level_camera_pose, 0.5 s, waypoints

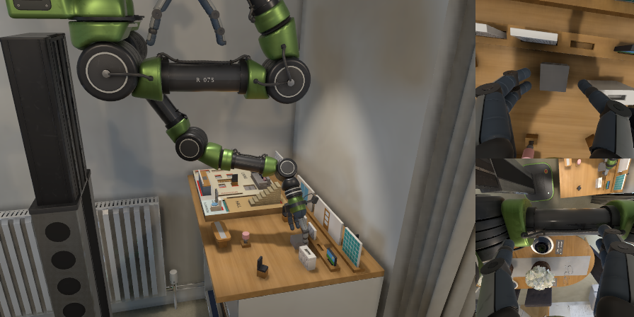R -107 46 793, 0 100 0, 97 0 23, 126, tips 0 -75 146, 12 74 147, -12 74 147. L 230 731 1103, 18 98 4, 24 0 -97, 74, tips 0 46 145, 12 -45 147, -12 -45 147. Base. Camera 1636, 0 37 93, 100 -1 0
R473512448500600500597500523126t500500500i500500500m500500500 L557683526518598504524500403074t500500500i500500500m500500500 B500500500

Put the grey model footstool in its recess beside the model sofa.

L558687526517598504524500403058t500492500i500508500m500508500
